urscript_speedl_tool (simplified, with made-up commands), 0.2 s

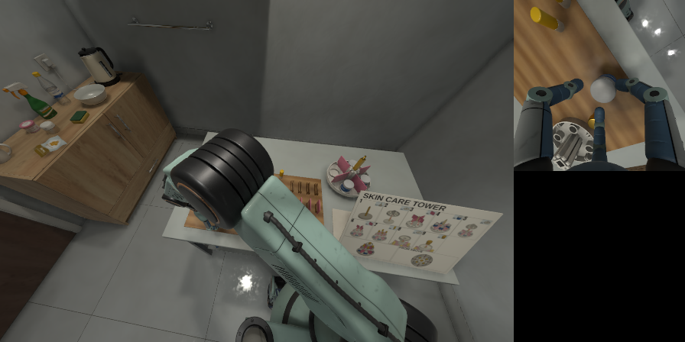R -151 700 241, 33 95 3, -92 32 -22, 54, tips 0 -35 147, 30 18 147, -30 18 147. Base. Camera 1559, 0 83 56, 100 0 0

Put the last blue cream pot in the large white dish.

speedl(in_tool([-0.004, 0.028, 0.066, 0.00, 0.00, 0.00]), a=5)
rq_move(148)
set_thumb([0.000, 0.000, 0.000])
set_index([0.000, 0.000, 0.000])
set_middle([0.000, 0.000, 0.000])
set_base([0.000, 0.000, 0.00])
